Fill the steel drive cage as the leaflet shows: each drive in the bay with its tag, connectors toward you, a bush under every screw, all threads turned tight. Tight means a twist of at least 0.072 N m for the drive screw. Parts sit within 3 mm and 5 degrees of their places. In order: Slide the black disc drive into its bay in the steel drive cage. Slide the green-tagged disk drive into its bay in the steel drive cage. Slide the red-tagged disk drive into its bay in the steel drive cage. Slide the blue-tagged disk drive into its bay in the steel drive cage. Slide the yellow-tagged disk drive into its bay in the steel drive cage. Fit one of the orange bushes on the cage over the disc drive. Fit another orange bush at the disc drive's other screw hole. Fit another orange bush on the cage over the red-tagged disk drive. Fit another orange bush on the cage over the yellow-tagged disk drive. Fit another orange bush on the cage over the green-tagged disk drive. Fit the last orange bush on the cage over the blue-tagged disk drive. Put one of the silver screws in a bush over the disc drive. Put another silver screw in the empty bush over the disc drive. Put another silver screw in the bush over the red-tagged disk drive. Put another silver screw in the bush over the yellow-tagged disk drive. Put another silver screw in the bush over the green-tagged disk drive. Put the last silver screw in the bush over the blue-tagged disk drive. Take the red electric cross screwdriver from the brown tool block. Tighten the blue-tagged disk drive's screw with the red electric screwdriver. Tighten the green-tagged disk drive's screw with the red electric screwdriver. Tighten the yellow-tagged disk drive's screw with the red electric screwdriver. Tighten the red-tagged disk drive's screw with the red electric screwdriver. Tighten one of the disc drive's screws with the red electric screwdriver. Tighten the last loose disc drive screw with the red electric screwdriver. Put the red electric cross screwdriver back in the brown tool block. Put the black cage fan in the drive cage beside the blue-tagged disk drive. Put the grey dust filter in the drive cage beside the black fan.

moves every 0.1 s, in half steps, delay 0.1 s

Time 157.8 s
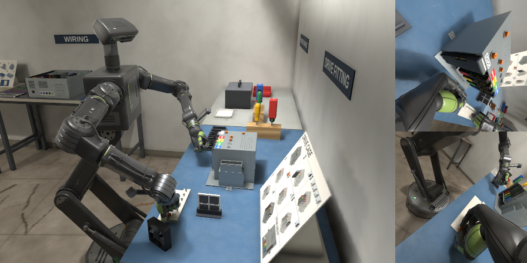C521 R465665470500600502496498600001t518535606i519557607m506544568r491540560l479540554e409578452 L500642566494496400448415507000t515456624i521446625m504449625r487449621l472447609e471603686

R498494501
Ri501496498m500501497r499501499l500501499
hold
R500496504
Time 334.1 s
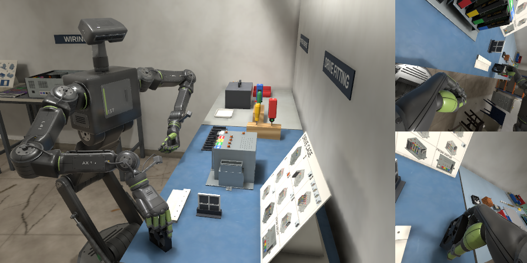C521 R465650440500600501573500431057t515497626i515595626m506544572r490540564l479539558e370599456 L456641567444496417459415532000t515456624i521446626m504449625r487449621l472447609e481587680

R498494501m500500497r500500497
R498486501m500500497r500500497l500500498
R498476501m500500497r500500497l500500498
R498472501e499484496
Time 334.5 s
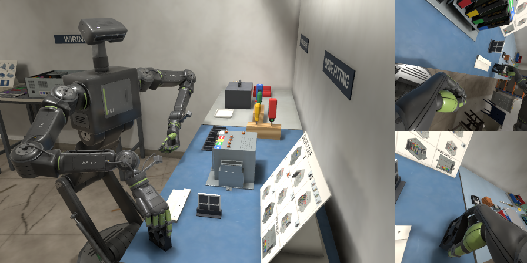C521 R464649440500600501573500431053t515500626i515592626m506544568r490540560l479540555e369598455 L456641567444496417459415532000t515456624i521446626m504449625r487449621l472447609e481587680

R498472501i501481501m500500497r500501497l500501498
R500474500
R500482500m500500497l500501498
hold
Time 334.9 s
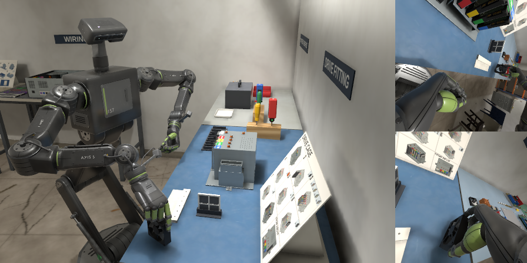C521 R464644440500600501573500431053t515500626i516592626m506544565r490541557l478541553e369596455 L456641567444496417459415532000t515456624i521446626m504449625r487449621l472447609e481587680

R498496501m500501498r500501499
hold
hold
R508490514500498500500r499501499l500501499
R522482531500496500500
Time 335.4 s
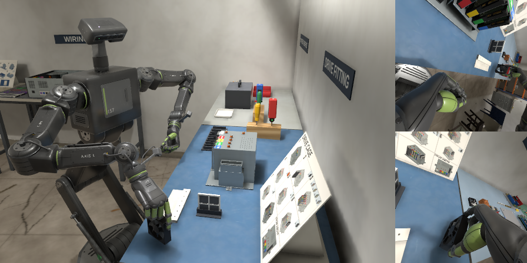C521 R464643440500600501573500431053t515500626i516592626m506545563r490542557l478541551e369596455 L456641567444496417459415532000t515456624i521446626m504449625r487449621l472447609e481587680

R535474549500492500500
R545466563499488498500
R554460575499488498500
R557458580500488500500e566492509
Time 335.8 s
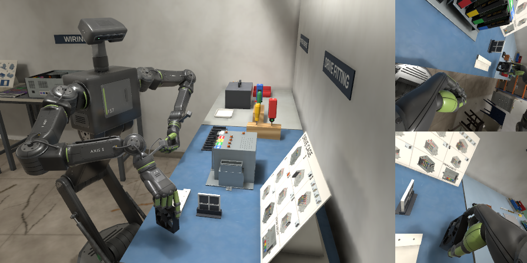C521 R472638450501600500577500436053t515500626i516592626m506545563r490542556l478542551e377596455 L456641567444496417459415532000t515456624i521446626m504449625r487449621l472447609e481587680

R560458580500486500500
R560458580500484500500
R558458581500484500500
R558456581500486500500
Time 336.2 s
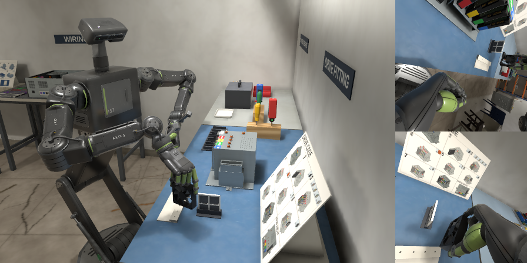C521 R487629469501600500584500446053t515500626i516592626m506545563r490542556l478542551e396594460 L456641567444496417459415532000t515456624i521446626m504449625r487449621l472447609e481587680

R558456581499486498500
R560460580499486498500e574476535
R558466581500486500500
R558468581500486500500
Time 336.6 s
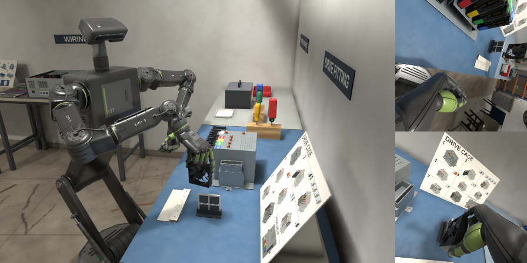C521 R499621485501600500589499454053t515500626i516592626m506545563r490542556l478542551e409591465 L456641567444495417459415532000t515456624i521446626m504449625r487449621l472447609e481587681

R561478584499484498500
R562484586500484497500
R561490584500486497500
R558494581499486498500e559482566
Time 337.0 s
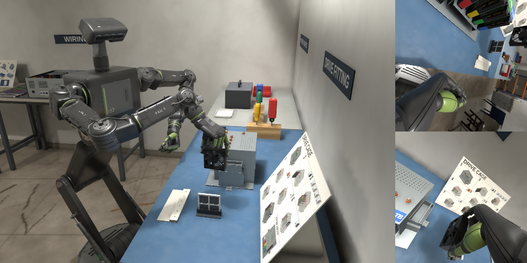C521 R515616506501600500594499466053t515500626i516592626m506545563r490542556l478542551e427587480 L456641567444495417459415532000t515456624i521446626m504449625r487449621l472447609e481587681

R555496576499486498500e552484566
R548500567499488498500e543490563
R531510544500492497500e526500543
R514520522502496499500e511506522
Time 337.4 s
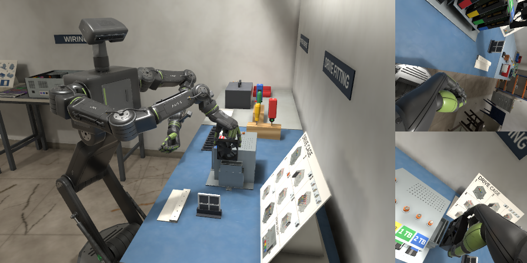C521 R526616520501600499597499474053t515500626i516592626m506545563r490542556l478542551e435585491 L456641567444495417459415532000t515456624i521446626m504449625r487449621l472447609e481587681

R501516504
R497504500
R497498500499500498500
hold
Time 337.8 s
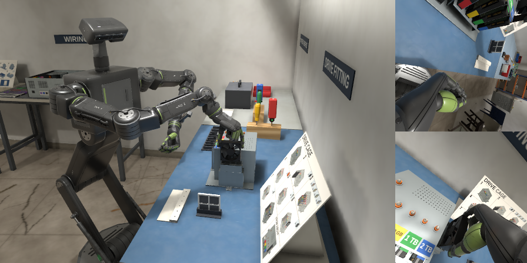C521 R528620523501600500597499476053t515500626i516592626m506545563r490542556l478542551e437586494 L456641567444496417459415532000t515456624i521446626m504449625r487449621l472447609e481587680

hold
R501502509500498500500e505492506
R504510516e508486511
R505512514500498500500e508488511
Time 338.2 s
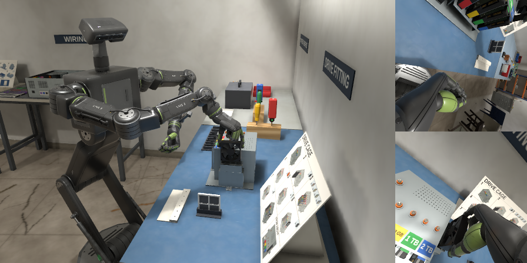C521 R528620524501600499597499477053t515500626i516592626m506545563r490542556l478542551e437585494 L456641567444495417459415532000t515456624i521446626m504449625r487449621l472447609e481587680

R501514509e506494508
R500514503t501515502i500480501r500501500e502496503
R497510500e500496500
R496504498e500498500
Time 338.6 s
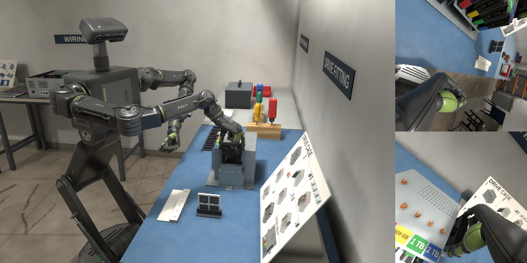C521 R530624527501600499597499477053t515500626i515592626m506545563r490542556l478542551e438584495 L456641567444495417459415532000t515456624i521446626m504449625r487449621l472447609e481587680

Re501500502
R497498500
hold
hold
hold
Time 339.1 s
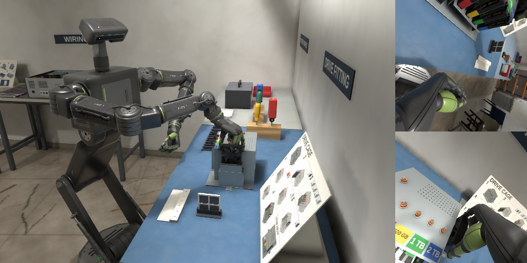C521 R530625526501600499597499477055t515498626i515592626m506545563r490543556l478542551e438583495 L456641567444495417459415532000t515456624i521446626m504449625r487449621l472447609e481587681

hold
R496498498
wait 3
R497508500t499517502i501481501
R497518500e501498502
R497522500e500494500
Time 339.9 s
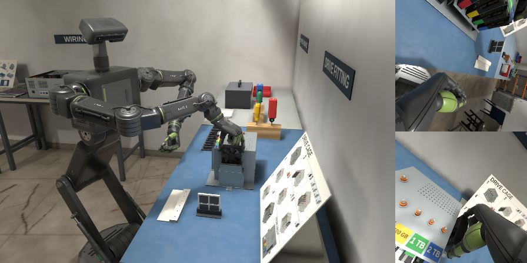C521 R530627526501600499597499477055t515498626i515592626m506545563r490543556l478542551e438584495 L456641567444495417459415532000t515456624i521446626m504449625r487449621l472447609e481587681

R496518498e500498500
R496516501e502502503
R497512500e500506503
R497504500
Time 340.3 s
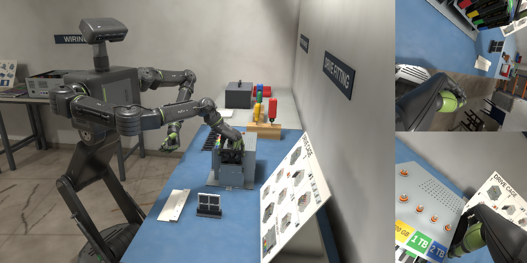C521 R530632526501600499597499477054t515499626i515592627m506545563r490543556l478542551e438584495 L456641567444495417459415532000t515456624i521446626m504449625r487449621l472447609e481587680

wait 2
Rt500512502i501485501
R497498500t500504501i500495501
Rt500499500i500501500
R497494500t501500500i500502500
R497480500t500501500
R496462498
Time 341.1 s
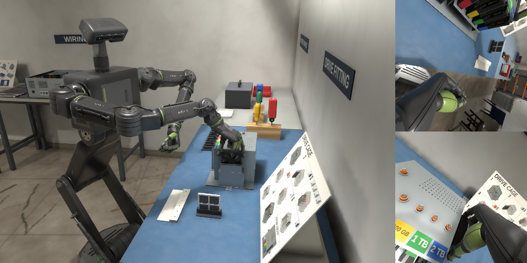C521 R530632526500600499597499477060t514495625i515595626m506545563r490543556l478542551e438584495 L456641567444495417459415532000t515456624i521446626m504449625r487449621l472447609e481587680

R494446492t500501500i500501500m500500501
R490438483t500499500i500504500m500499505r500499502l500499501
R477450458t500497499i500505499m500498507r500498506l501498505
R463474431t500496499i500504499m500498508r500499504l501497505e461488439
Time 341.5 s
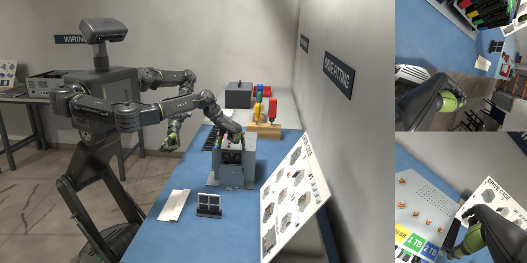C521 R529621525501600499597499477059t515496625i515597626m506544564r490543556l478542551e437579493 L456641567444495417459415533000t515456624i521446626m504449625r487449621l472447609e481587680

R455504414503500500500m500500506r500497504l501498506
R452524409i500503499m500501504r500499505l500500503
R451536412l500501503
R454538415r500501503l500500502
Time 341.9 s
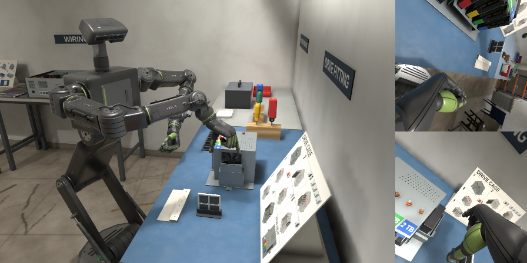C521 R520621507501600500597499477064t514492624i515600626m506543573r490540563l478539557e427580479 L456641567444496417459415532000t515456624i521446626m504449625r487449621l472447609e481587681

R454540415m500500501e443520452
R455540414503500500500i500503499r500500501e441516456
R457536420
R461532429
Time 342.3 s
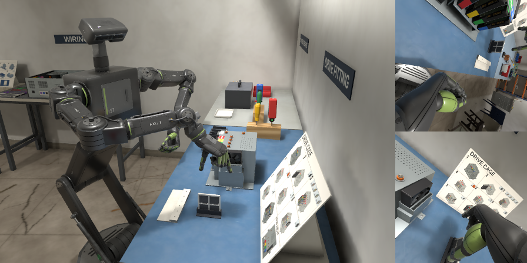C521 R511630489501600501597499478063t514492624i515599626m506544574r490540566l478539559e414585468 L456641567444495417459415532000t515456624i521446626m504449625r487449621l472447609e481586681

R472522447
R480516465
R488506484
R497500495
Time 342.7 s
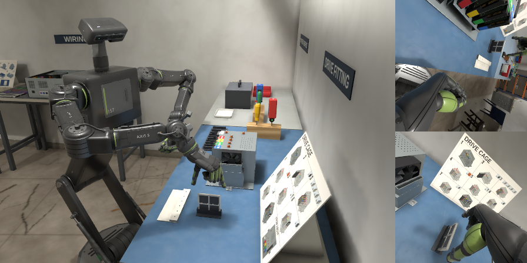C521 R504636477501600502597499477063t514492624i515599626m506544574r490540566l478539559e406588463 L456641567444496417459415532000t515456624i521446626m504449625r487449621l472447609e481587681

R498498501
hold
R498500501
R500514503
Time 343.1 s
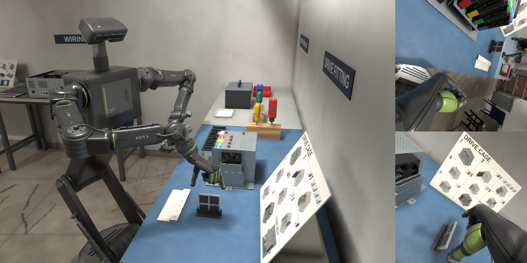C521 R504636476501600502597499477063t514492624i515599626m506544574r490540566l478539559e405588463 L456641567444495417459415532000t515456624i521446626m504449625r487449621l472447609e481586681

R501528504
R501536504
R501540502
R498538501
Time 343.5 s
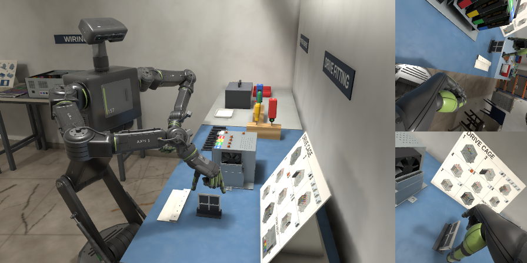C521 R505642477501600502597500477063t514492624i515599626m506544574r490540566l478539559e406591464 L456641567444496417459415532000t515456624i521446626m504449625r487449621l472447609e481587681

R497530500
R497516500
hold
hold
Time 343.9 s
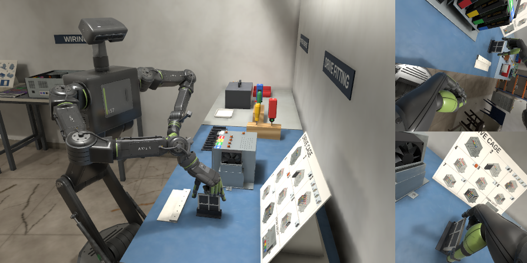C521 R505649477501600502597500477063t514492624i515599626m506544574r490540566l478539559e406594465 L456641567444496417459415532000t515456624i521446626m504449625r487449621l472447609e481587681

hold
Rt501505500i500499499
R497496500
Rt500505500
Rt500501500i500505499
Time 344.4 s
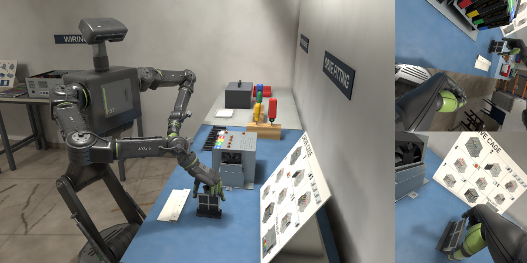C521 R505648477501600501597499477058t515496624i515596627m506544574r490540566l478539559e406594465 L456641567444495417459415532000t515456624i521446626m504449625r487449621l472447609e481586681

Rt500506501i500499500m500500499r500500499
Rt500512502i500493501m500500497r500500497l501500497
Rt500515502i500488502
Rt500515501m500500497r500500497
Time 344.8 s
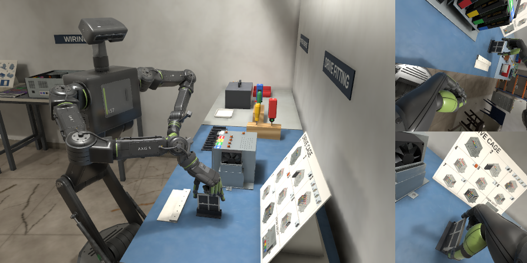C521 R505648477501600502597499477056t515498625i515595627m506544573r490540565l478539559e406594465 L456641567444495417459415532000t515456624i521446626m504449625r487449621l472447609e481586681

Rt500516501i500492501m500500497r500500497l501501498
Rm500500497l501501498
R497494500i500497500m500500497r500500497l501501498
R499486498i500500499m500500497l500500498
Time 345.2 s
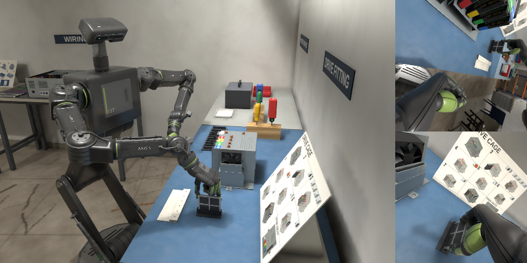C521 R505648477501600502597500477036t516511626i516582629m506544569r490540561l479540555e406594465 L456641567444495417459415532000t515456624i521446626m504449625r487449621l472447609e481587681

R498476497t500503500i500501499m500500497r500501497l500500498e502484496
R497472500i500502499m500500497l500500498e502484496
R497474500t500527495i501478493m500500497r500501498l500501498e500488497
R497478500t500528494i501477492m500501498r500501498e500488497
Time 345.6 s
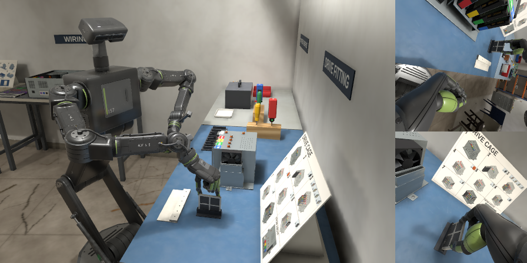C521 R505644477501600501597499477030t516515626i516577629m506544565r490541558l479540552e406591464 L456641567444495417459415532000t515456624i521446626m504449625r487449621l472447609e481587680

Rt499510499i499490497m500500501r500500501l500500501
R497496500t499497501i499499501m500500511r500499509l500498508
Rt499495502i499503502
Rt500500501i500496500
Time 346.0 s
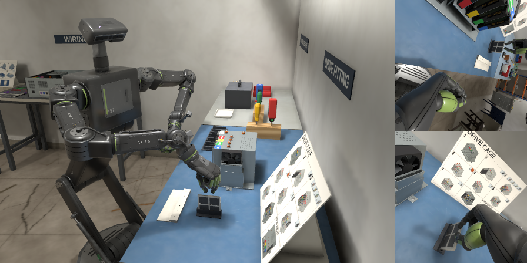C521 R505642477501600502597500477004t515533623i515561625m506543567r490540560l478540554e406590464 L456641567444495417459415532000t515456624i521446626m504449625r487449621l472447609e481587681

Rt500503500i500495500m500500502
Rt500504500
Rt500505500i500495500
Ri500495500
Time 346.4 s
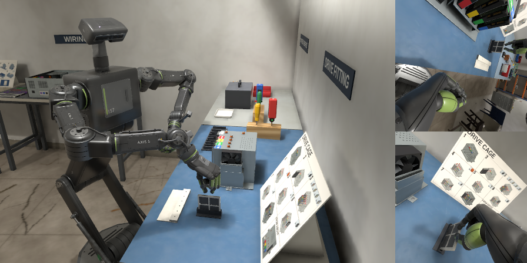C521 R505642477501600502597500477001t515534624i516556626m506544574r490540566l478539560e406590464 L456641567444495417459415532000t515456624i521446626m504449625r487449621l472447609e481587681

Rt500504501
Rt500492500i499507500
R498496497503500498500t500479500i498525500
R495496494506500498500t500468499i498535499
